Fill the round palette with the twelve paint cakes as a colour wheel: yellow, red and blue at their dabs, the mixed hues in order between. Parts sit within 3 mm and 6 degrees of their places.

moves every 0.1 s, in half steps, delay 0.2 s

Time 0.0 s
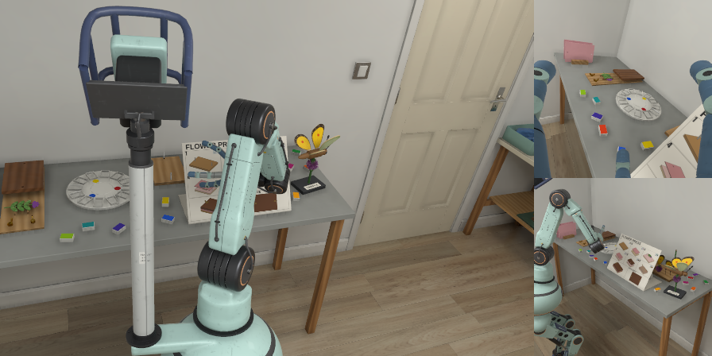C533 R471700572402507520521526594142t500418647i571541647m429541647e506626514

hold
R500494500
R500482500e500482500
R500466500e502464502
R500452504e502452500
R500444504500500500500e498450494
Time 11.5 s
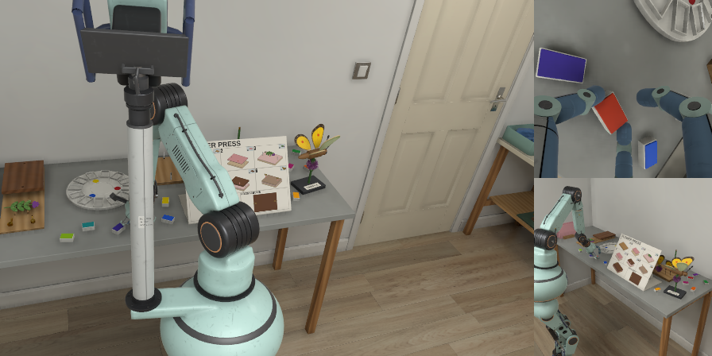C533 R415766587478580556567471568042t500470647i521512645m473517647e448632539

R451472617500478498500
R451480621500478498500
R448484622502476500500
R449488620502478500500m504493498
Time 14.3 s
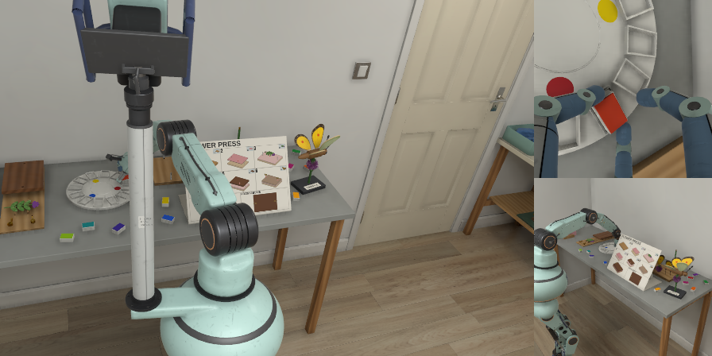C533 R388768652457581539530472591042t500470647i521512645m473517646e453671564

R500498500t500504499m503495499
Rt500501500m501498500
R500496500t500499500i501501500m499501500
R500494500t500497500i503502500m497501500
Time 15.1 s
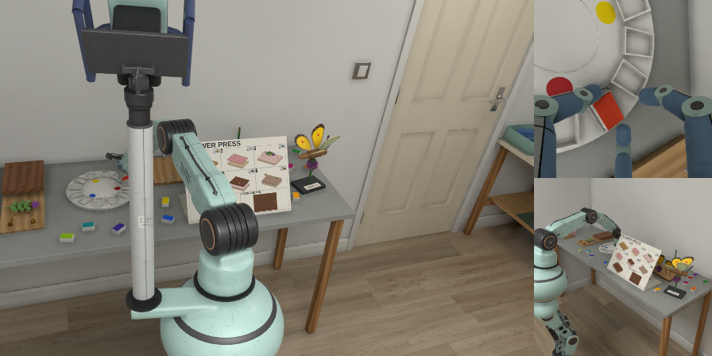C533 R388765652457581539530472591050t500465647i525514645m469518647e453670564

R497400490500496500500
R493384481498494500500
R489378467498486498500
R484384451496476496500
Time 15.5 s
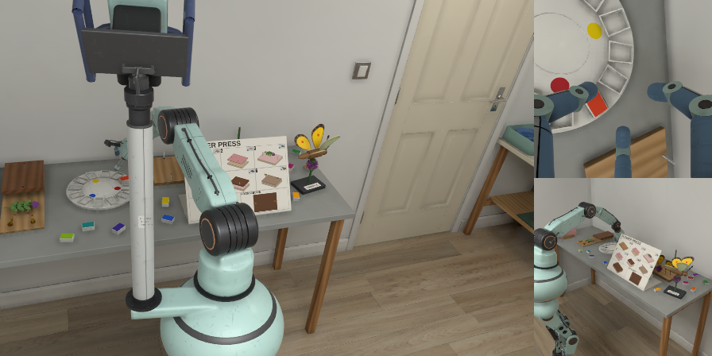C533 R387748651456581538528472592060t500462647i532519646m467519647e454659562

R479398434496470494500
R472408420496466494500
R467422407496462494500
R464432399496460494500
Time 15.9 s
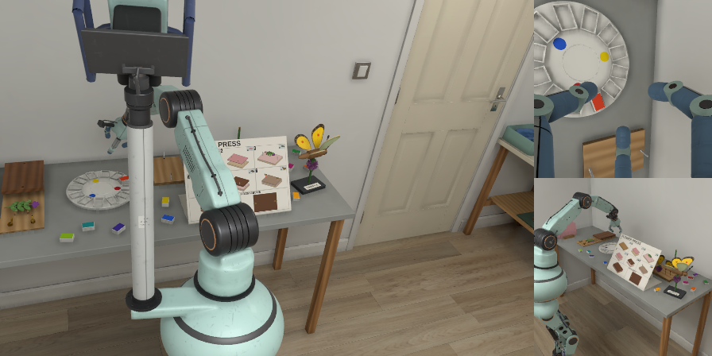C533 R383724639453583529510472596061t500462647i533519646m467519647e457641554

R462442393496462494500
R460450389496462494500
R459456386496464494500
R457462384498464494500
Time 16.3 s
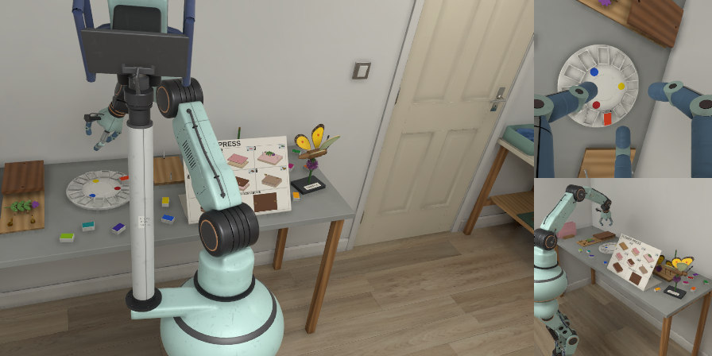C533 R375710616450586514482474595061t500461647i533519646m467519647e457629544

R457466382498466494500
R459470380498468494500
R459474382498468496500
R459476382498468496500
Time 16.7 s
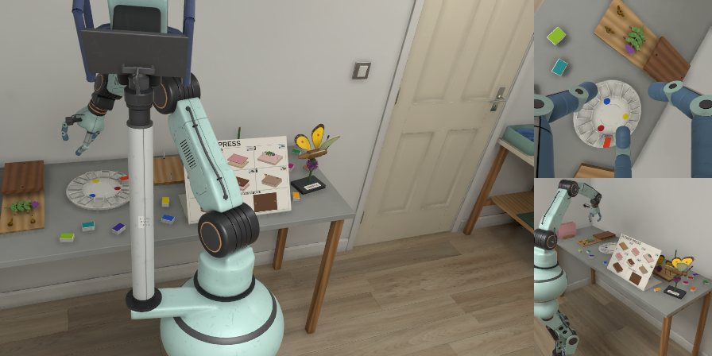C533 R366701590453588501457476587061t500461647i533519646m467519647e456621533

R457478382500470494500
R457480380500472494500
R457484378500472496500
R459486382500474496500
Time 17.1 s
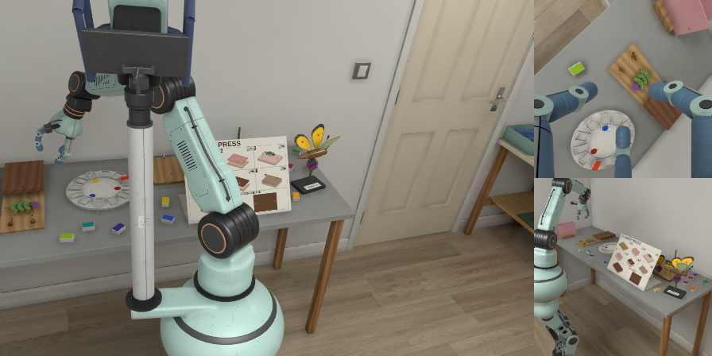C533 R357696564457590491438478575061t500461647i533519646m467519647e453616524

R464490397500478496500
R469494411500482498500
R477498436500488500500
R485502461498492500500
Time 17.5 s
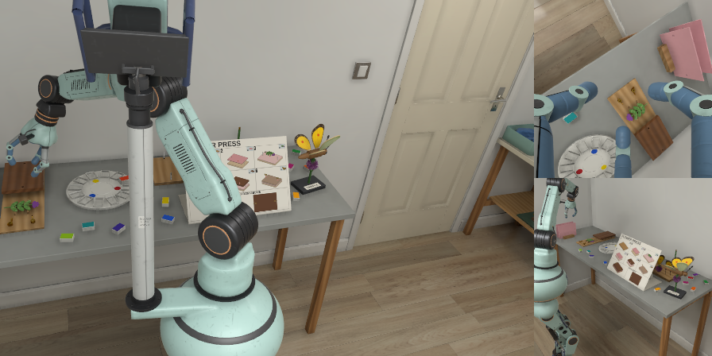C533 R349694540462591485425479562061t500461647i533519646m467519647e450614515

R493502481
hold
R500500500500500500500
hold
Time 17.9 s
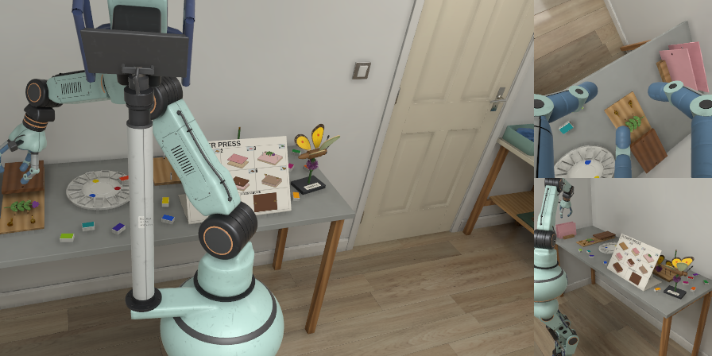C533 R346694533463591482422480559061t500461647i533519646m467519647e447615512

hold
B500499500
B501498500
B502496500
B502494500
B502492500
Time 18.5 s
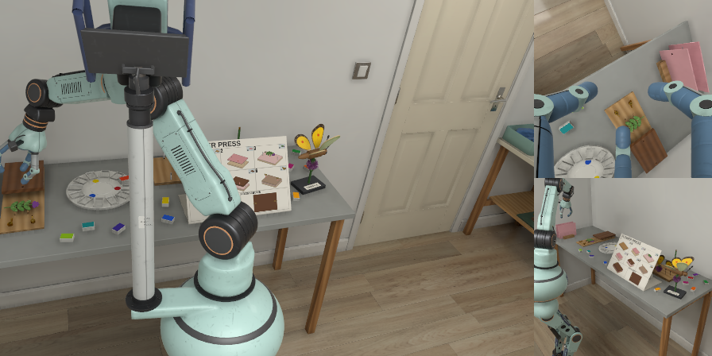C533 R346694533463591483422480559061t500461647i533519646m467519647e448615512

B503490500
B504489500
B505487500
B505486500
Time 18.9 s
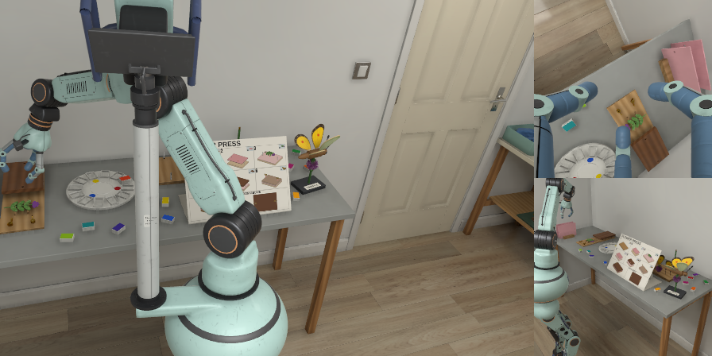C533 R349694534463591483422480559061t500461647i533519646m467519647e451615514

B505485500
B506483500
B507481500
B507479500
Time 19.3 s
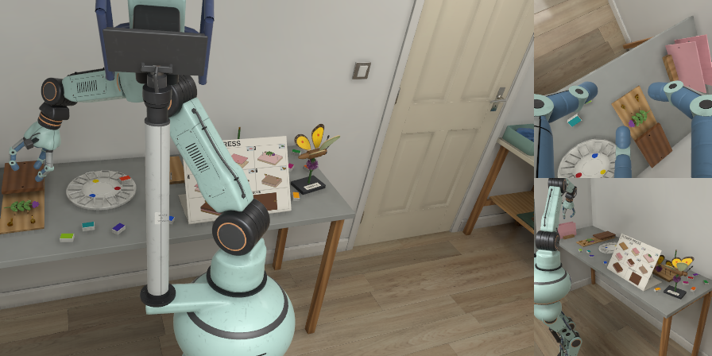C533 R355694538463591483422480559061t500461647i533519646m467519647e456615517

B507478500
B508476500
B509475500
B509474500
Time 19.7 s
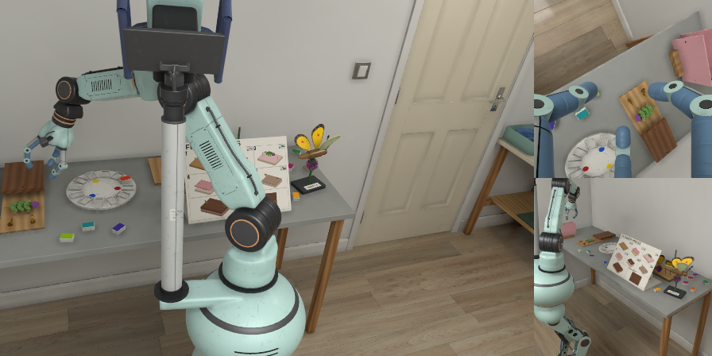C533 R364694543463591483422480559061t500461647i533519646m467519647e467615523

B509473500
R500500500 B510471500
B511470500
B511469500
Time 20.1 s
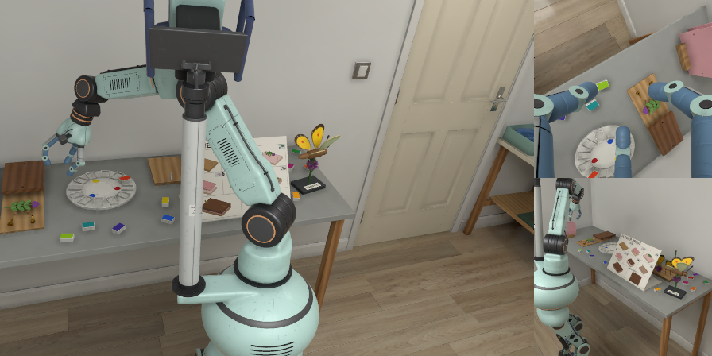C533 R374694548463591483422480559061t500461647i533519646m467519647e475615527

B511468500
B511467500
B512466500
B512465500
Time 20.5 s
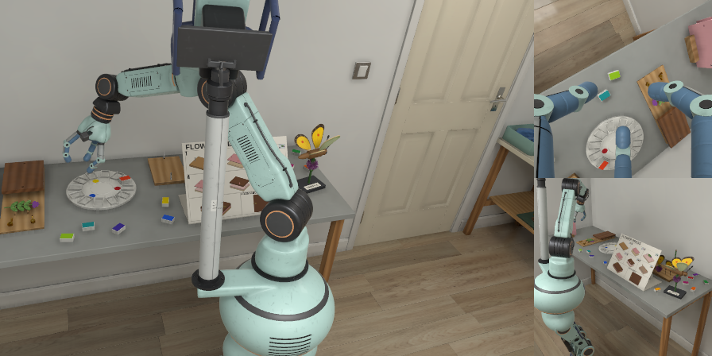C533 R386694555463591483422480559061t500461647i533519646m467519647e488615535

B512464500
B513462500
B513462500
B513462500
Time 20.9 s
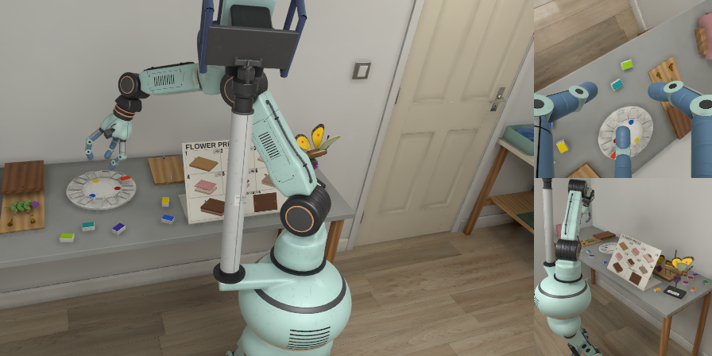C533 R400694563463591483422480559061t500461647i533519646m467519647e502615542

B513462500
B514461500
B514460500
B514460500
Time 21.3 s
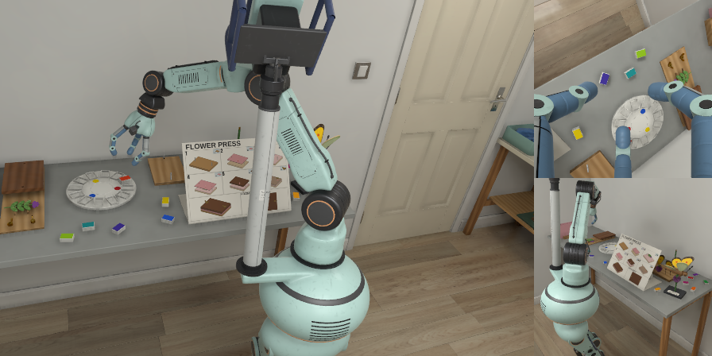C533 R416694571463591483422480559061t500461647i533519646m467519647e517615551

B514459500
B514459500
B514459500
B514459500
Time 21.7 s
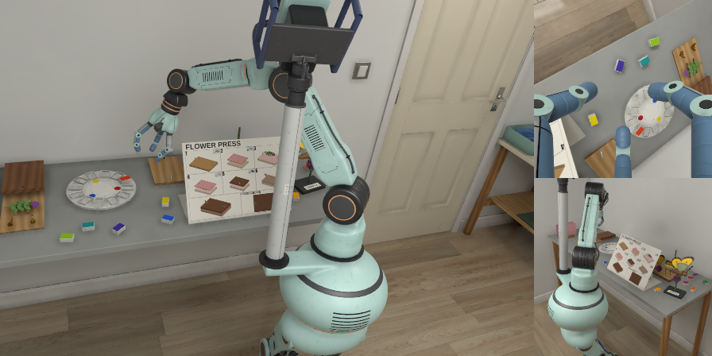C533 R432694581463591483422480559061t500461647i533519646m467519647e533615560

B514459500
B514459500
B514459500
B514460500
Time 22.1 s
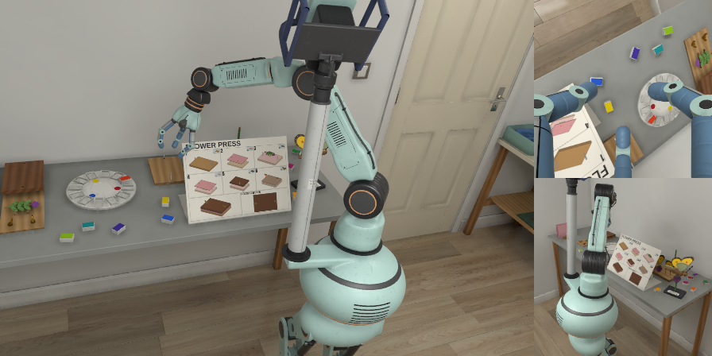C533 R449694590463591483422480559061t500461647i533519646m467519647e550615569

B514459500
B514460500
B514460500
B514461500
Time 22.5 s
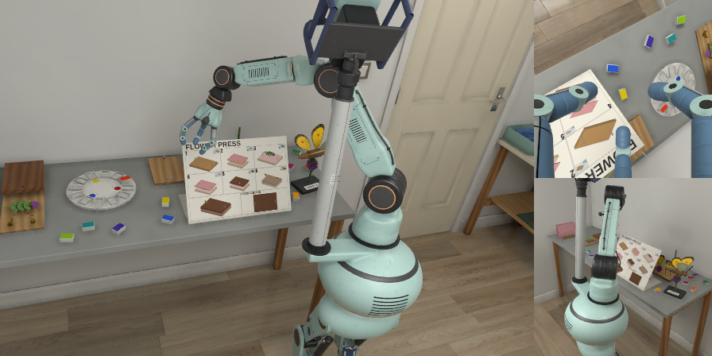C533 R467694600463591483422480559061t500461647i533519646m467519647e570615581

B513462500
B513462500
B513462500
B513463500
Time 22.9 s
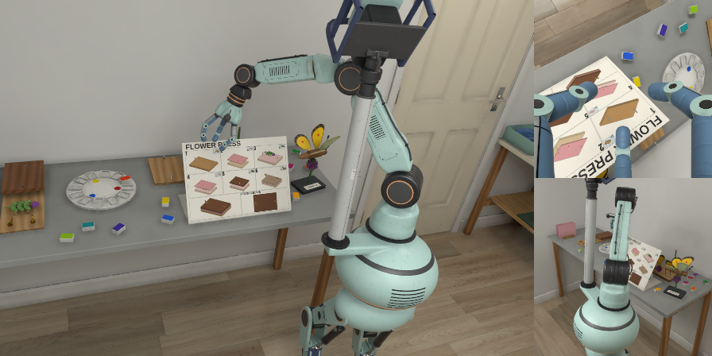C533 R481694608463591482422480559061t500461647i533519646m467519647e582615587

B512464500
B512466500
B511467500
B511466501
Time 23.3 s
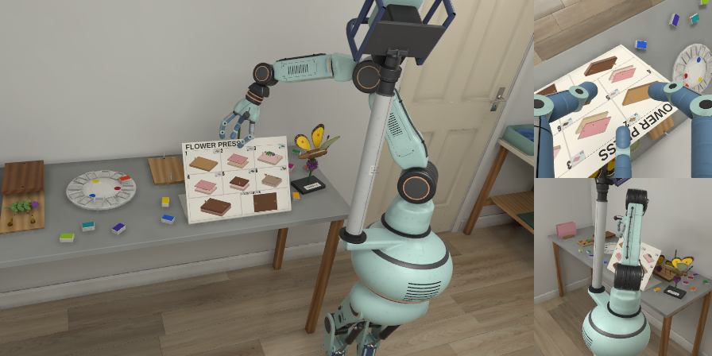C533 R498694617463591482422480559061t500461647i533519646m467519647e600615597

B511467500
B511469500
B510471500
B510472500
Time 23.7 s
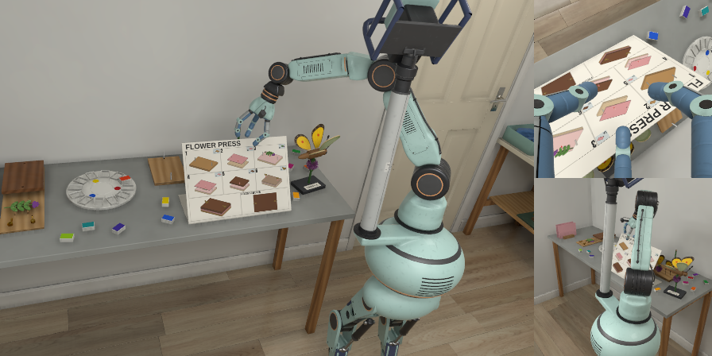C533 R509694623463591483422480559061t500461647i533519646m467519647e610615603

B510472500
B509474500
B508475500
B508477500
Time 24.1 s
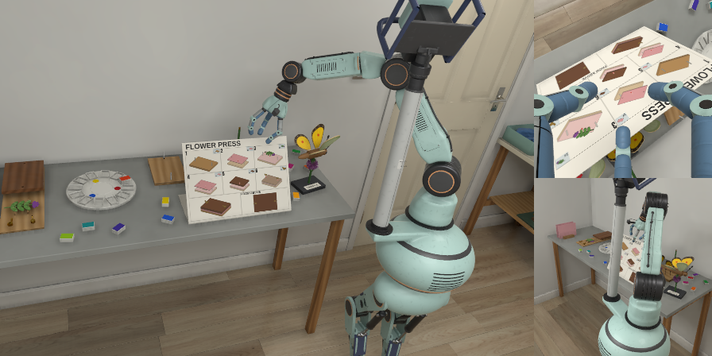C533 R520694630463591483422480559061t500461647i533519646m467519647e622615609

B508478500
B507480500
B506482500
B506483500
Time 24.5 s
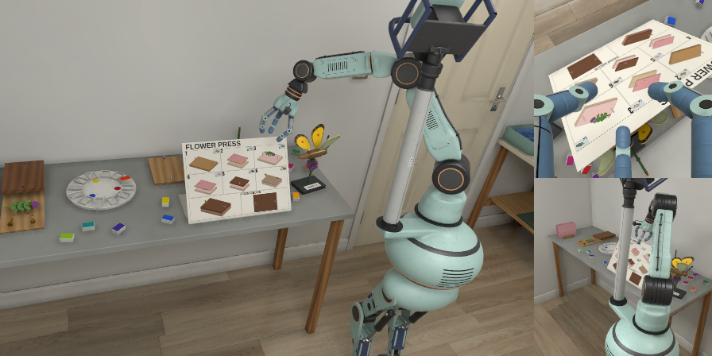C533 R530694635463591483422480559061t500461647i533519646m467519647e631615615

B505485500
B505487500
B504488500
B503489500
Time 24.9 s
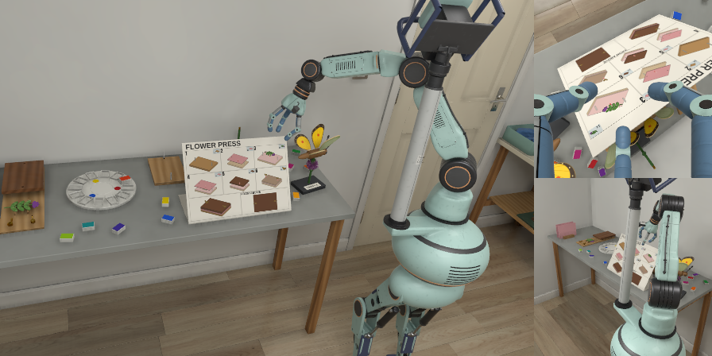C533 R538694640463591482422480559061t500461647i533519646m467519647e639615619

B503491500
B503493500
B502495500
B501496500
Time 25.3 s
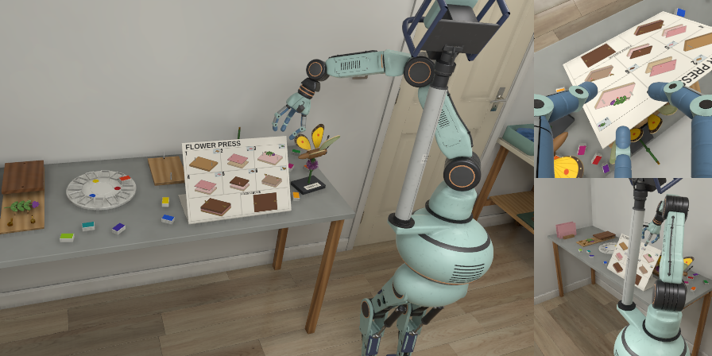C533 R541694641463591483422480559061t500461647i533519646m467519647e643615621

hold
B503499500
B510498500
B520495500
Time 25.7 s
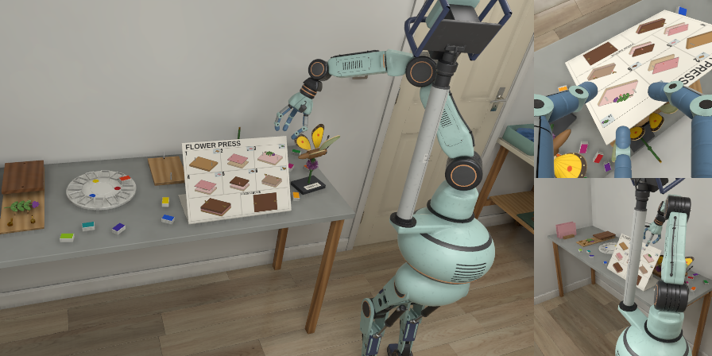C533 R543694642463591482422480559061t500461647i533519646m467519647e644615622

B531492499
B541489499
B549487499
B555485499
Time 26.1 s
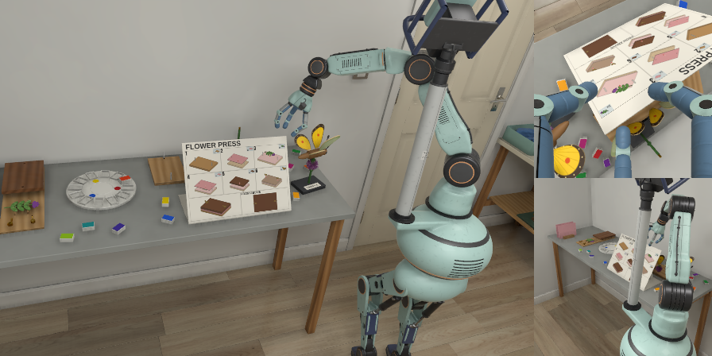C533 R544694652463591483422479559061t500461647i533519646m467519647e645615635

B560484498
B563484498
B565484498
B564484498
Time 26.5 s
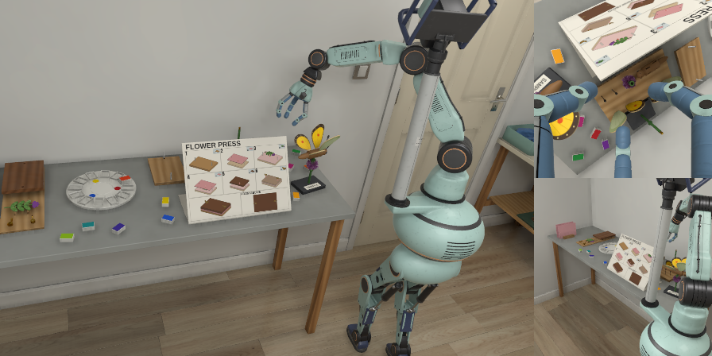C533 R546694675463591483422480559061t500461647i533519646m467519647e647615654

B561484499
B556485499
B551486499
B543489499
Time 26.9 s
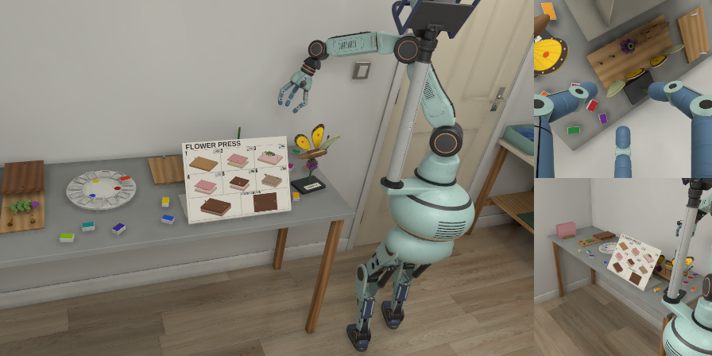C533 R548694705463591483422480559061t500461647i533519646m467519647e649615683

B536491499
B525494499
B515496499
hold
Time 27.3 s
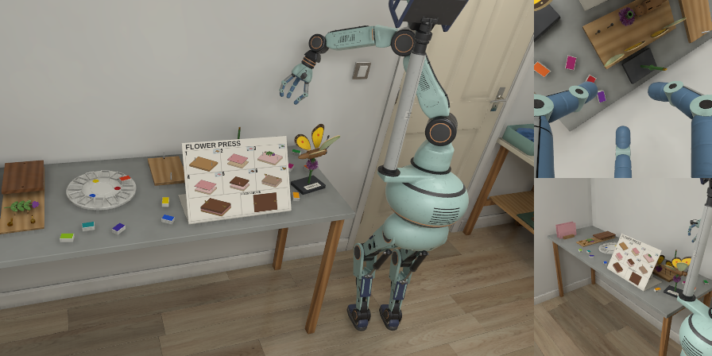C533 R550694728463591483422480560061t500461647i533519646m467519647e651615706

hold
hold
hold
hold
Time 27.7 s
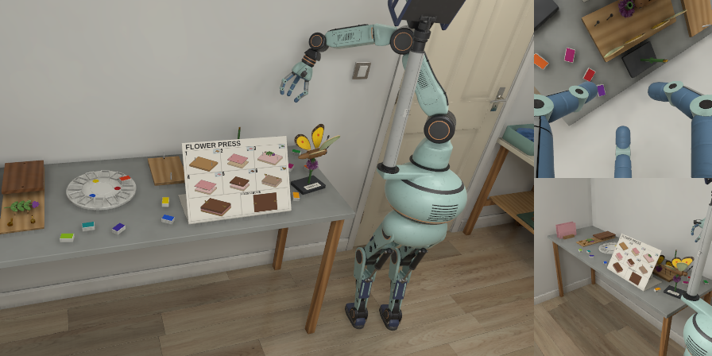C533 R550694729463591483422480560061t500461647i533519646m467519647e651615707

hold
hold
R500512500t500503500i499499501m502499500
R500530500t500503499i497498500m503498499
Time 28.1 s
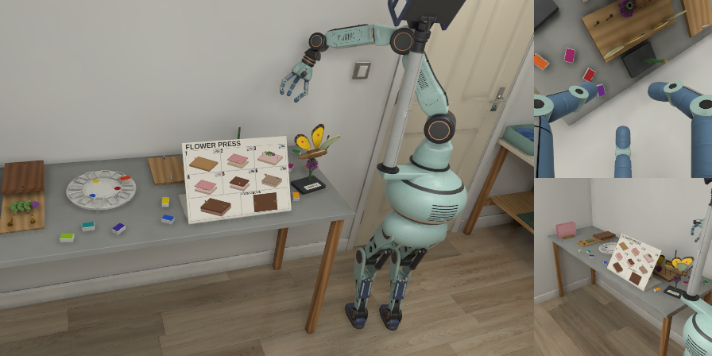C533 R550694730463591483423480560061t500461647i533519646m467519647e651615708

R502558502t500506498i493496498m507496498
R502582502t500502500i498499500m502499500
R502606502t500504499i495497499m505497499
R502624502t500500501i499499500m501500500
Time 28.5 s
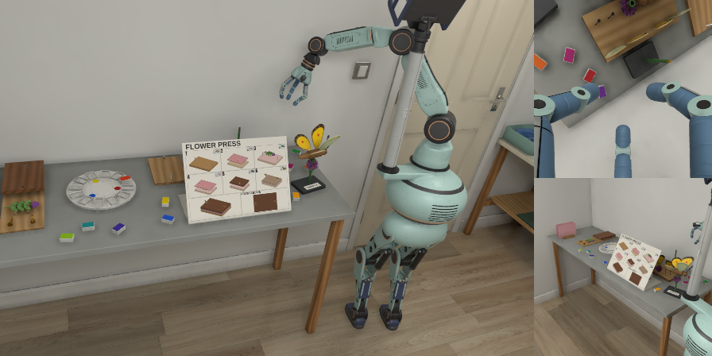C533 R551700730463591483422480560054t500465646i530517646m470517646e650616708

R502630502500498500500t500504499i494496499m506497499
R504632502t500499501i502501501m498501501
R504630502
R504628502
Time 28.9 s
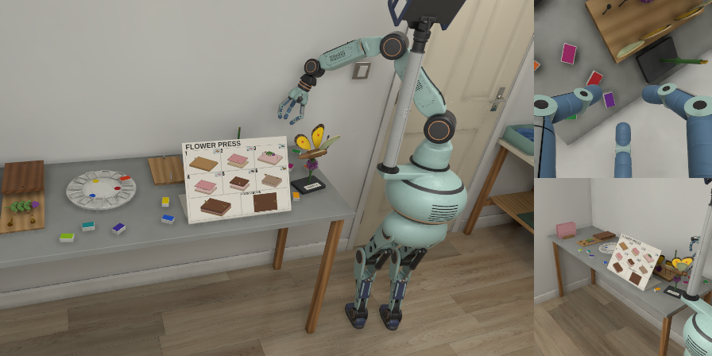C533 R551726730463591482422480559047t500468646i526515646m474516645e643624712

R502612502
R502594502
R502566502
R502542500
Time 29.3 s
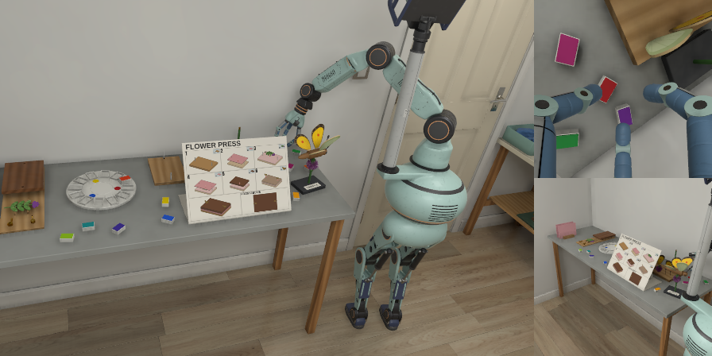C533 R552753731464591482422480559050t500467647i529516647m471517646e634637717

R500520500
hold
hold
hold
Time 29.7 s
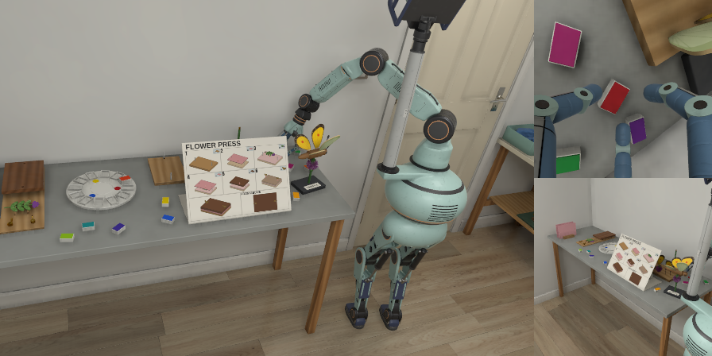C533 R552764731463591482422480559051t500467647i529516647m471517646e630643719

hold
R498506500500498500500
R494516502
R490528503500498500500
R490534503
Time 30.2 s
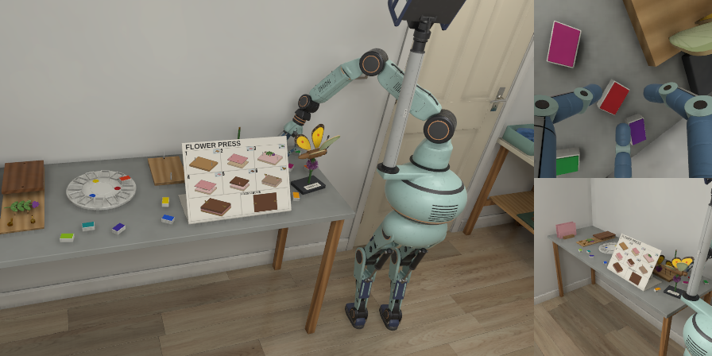C533 R552765731463591482421480558051t500467647i529516647m471517646e630644719

R492530501
R498522500
R500510500
hold
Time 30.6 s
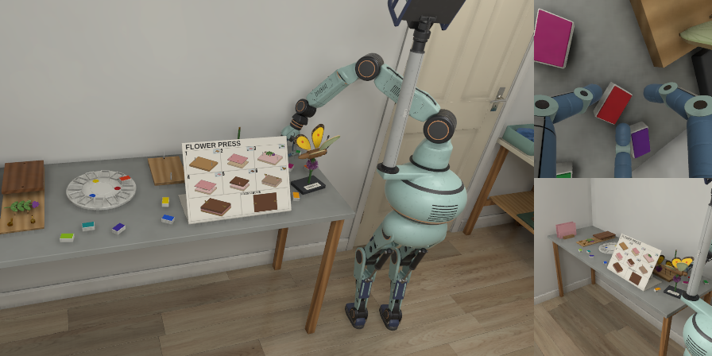C533 R550771731464591482421480558051t500467647i529516647m471517646e627649720

hold
Rt500506500i495497500m505497500
Rt500512500i489494500m510494500
Rt500512500m510494500
Rt500503499i496498499m504498499
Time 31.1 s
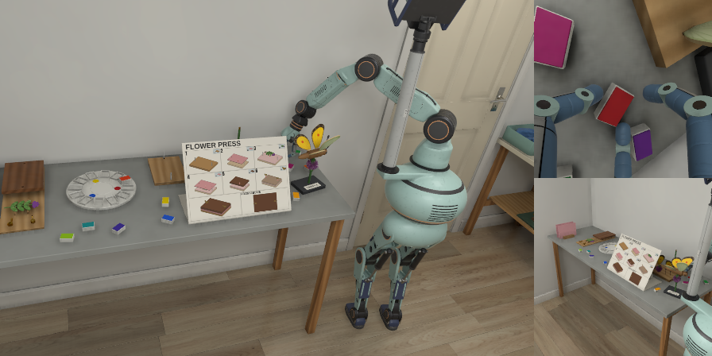C533 R550772731463591482421480558046t500470647i527515647m473516647e627650720

Rt500504498i495497497m506497497
Rm505496497
R500498500t500506498i495497498m506495498
R500488500
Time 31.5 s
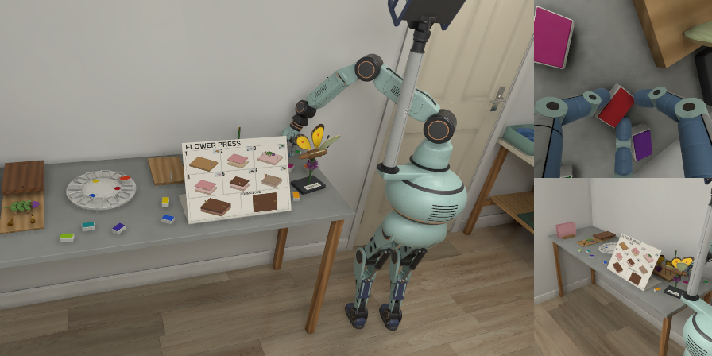C533 R550772731463591482421480558030t500477646i518511645m480513646e627650720

R500474500
R500452500
R500428500
R502404498
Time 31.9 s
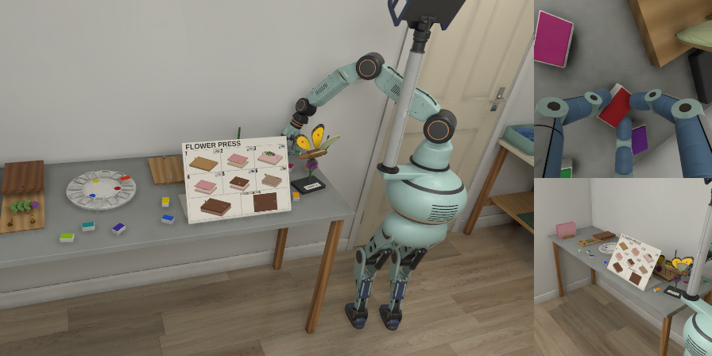C533 R550768731463591482421480558026t500477646i514508644m481513646e628648720

R500382498
R500376500
R500374500m504494498
R500372500500498500500
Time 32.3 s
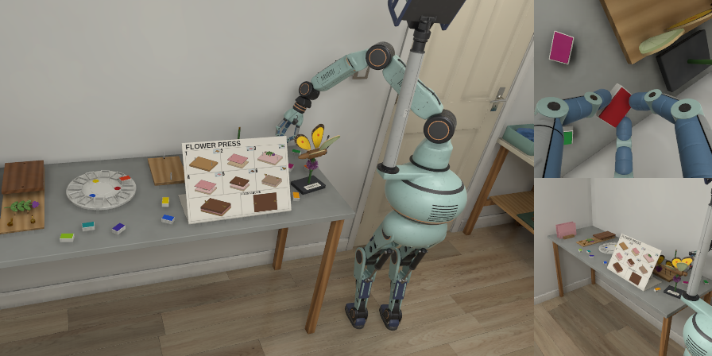C533 R550746731463591482421479558026t500477646i514508644m481513646e634635717

R500376500
R500376500
R500378500
R500392500
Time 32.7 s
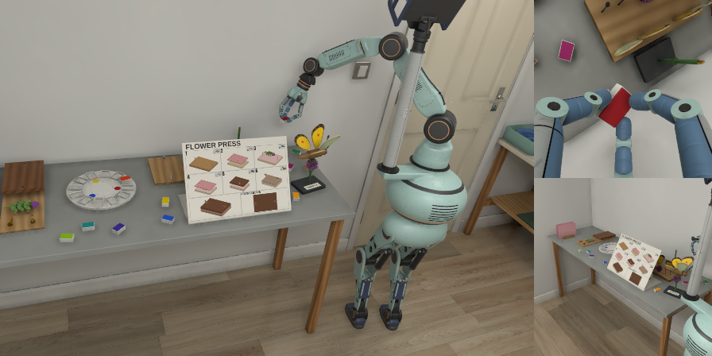C533 R550718731463591482421479557026t500477646i514508644m480512646e643623712

R498414500
R498440500
R498468500
R500486500
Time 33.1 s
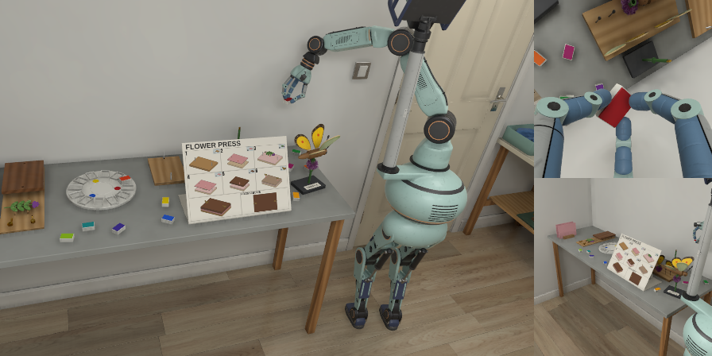C533 R550696731463591482421479557026t500477646i514508644m480512646e650617709

hold
R500500500
hold
B499500500
B494501500
Rm504493498 B486503500
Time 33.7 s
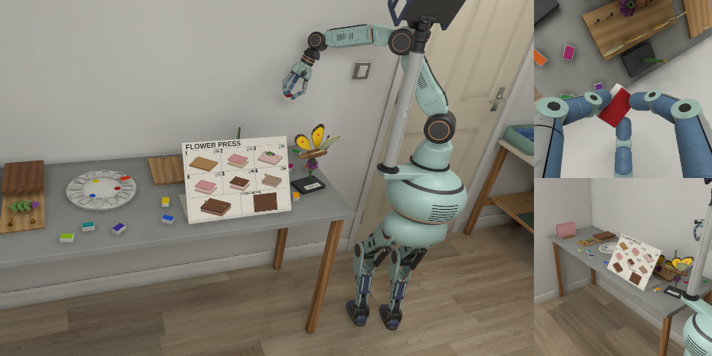C533 R550694731463591482421480557026t500477646i514508644m480512646e650616709

B475506500
B464508499
B455510499
B448512499
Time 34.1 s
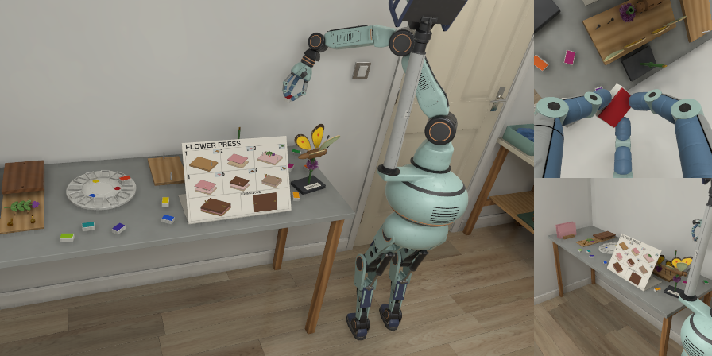C533 R550694726463591482421480557026t500477646i514508644m479512647e650616703

B443513500
B438514499
B436514499
B435514499
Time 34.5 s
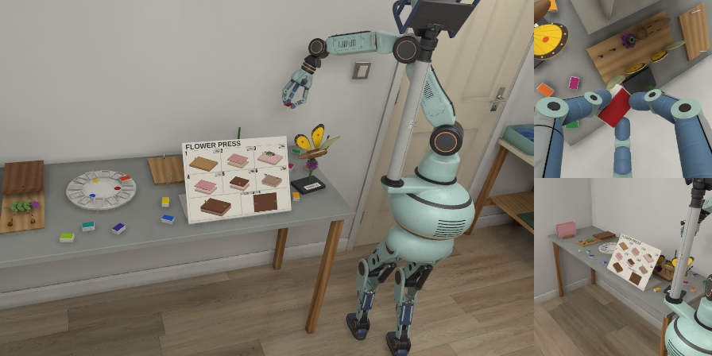C533 R548694704463591482421480558026t500477646i514508644m479511647e649616681

B435515500
B438514499
B441513499
Rm506495497 B448512499
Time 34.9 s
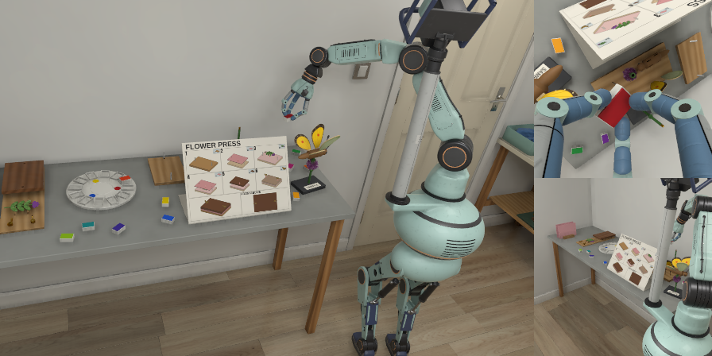C533 R547694675463591482421479558026t500477646i514508644m479511647e647616652

B455510500
B465508500
B474506500
B485503500
